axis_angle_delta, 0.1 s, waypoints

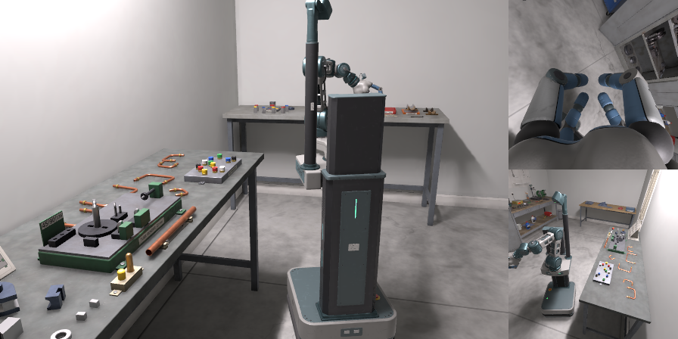R 331 -268 278, -4 -76 -65, -100 0 6, 32, tips 0 -26 157, 26 0 157, 0 26 157, -26 0 157. Base. Camera -1820 519 606, 95 -6 -29, -7 -100 -2

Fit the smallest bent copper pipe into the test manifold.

position: 0.0 0.1 0.0; gripper: 3.2; thumb: 0.0 0.0 0.0; index: 0.0 0.0 0.0; middle: 0.0 0.0 0.0; ring: 0.0 0.0 0.0
base: 1.3 0.0 3.4
